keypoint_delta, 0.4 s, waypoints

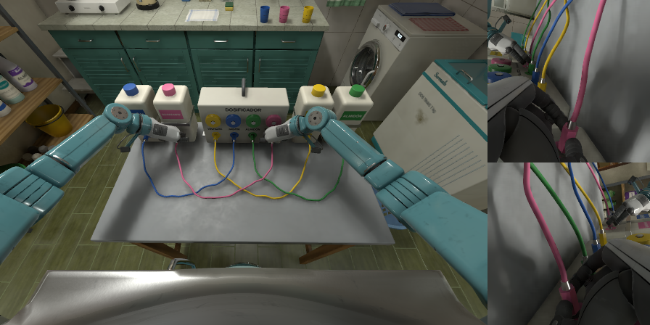R 102 539 474, -9 83 54, -99 0 -15, 2, tips 19 34 105, 19 58 107, 7 46 62. L -245 538 475, 10 83 54, -99 1 17, 2, tips 19 -34 106, 18 -57 108, 6 -45 62. Base. Head 0 56. Camera 579, 0 83 56, 100 0 0

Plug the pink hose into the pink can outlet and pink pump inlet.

R501499502495500500504500501t500508496i502491495m500500500 L500500501503499501494499503t500491496i502510495m500500500 B500500500
